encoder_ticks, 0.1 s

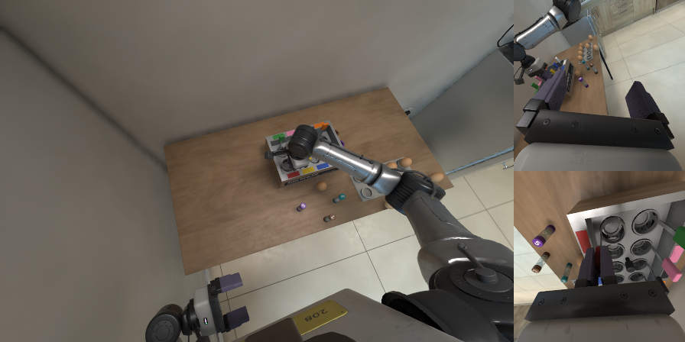R joints 23 39 -44 102 44 -92 135, 437 -256 178, -1 0 -100, 100 -7 -1, 8. L joints -45 3 -2 139 81 -92 60, 111 65 311, -8 -98 -18, -82 16 -54, 94. Torso joints 559. Base. Camera 211 -20 901, 32 -12 -94, -36 -93 0
2306,2495,1550,3210,2547,1004,3586,8,1538,2082,2029,3630,2967,1003,2735,94,559,0,0,2048

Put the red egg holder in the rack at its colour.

2300,2489,1546,3194,2537,1021,3579,0,1538,2082,2029,3630,2967,1003,2735,94,559,0,0,2048
